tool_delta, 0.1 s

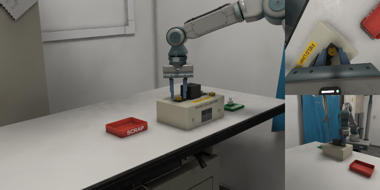R 126 317 1250, 1 100 0, -100 1 8, 35. Camera 431, -1 24 97, 100 4 0

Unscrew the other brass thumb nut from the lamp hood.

R501500503499500500500
